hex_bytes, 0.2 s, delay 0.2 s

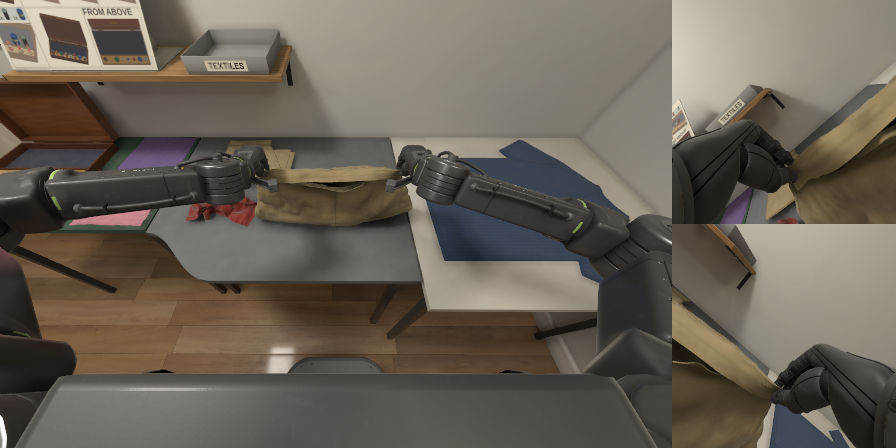R 169 389 446, 0 91 42, 0 -42 91, 0, tips 13 34 105, 18 48 106, 4 45 107, -10 38 102, -23 40 92. L -184 389 447, 0 91 42, 1 42 -91, 0, tips 12 -31 105, 19 -44 106, 3 -43 107, -11 -38 102, -23 -40 92. Base. Head 0 54. Camera 634, 0 81 58, 100 0 0

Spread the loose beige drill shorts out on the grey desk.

80168F8B0874801801FFF8008008008008008008008008008008008008008008008019738B078A7F87FDFFF800800800800800800800800800800800800800800800800800800800800
